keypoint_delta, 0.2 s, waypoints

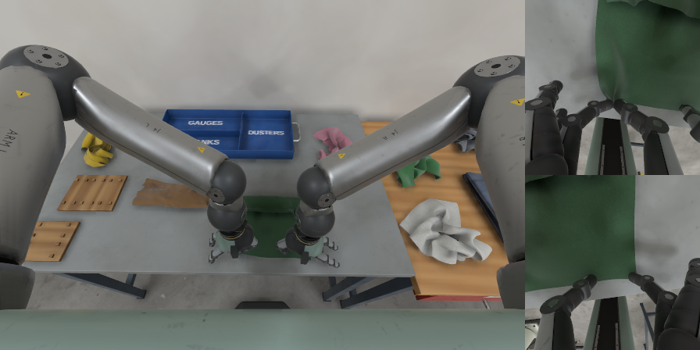R 101 643 189, -1 100 0, 99 1 -12, 46, tips 0 -32 145, 23 102 129, 0 31 147, -23 102 129. L -65 630 194, 2 100 -1, 100 -2 8, 0, tips 0 11 144, 23 -78 145, 0 -6 143, -23 -77 145. Base. Head 0 54. Camera 666, 0 81 58, 100 0 0

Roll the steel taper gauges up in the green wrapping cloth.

R500504500496499500505499500t500500500i500500500m500500500r500500500 L500500500t500489495i500500500m500515493r500500500 B500500500 E499500
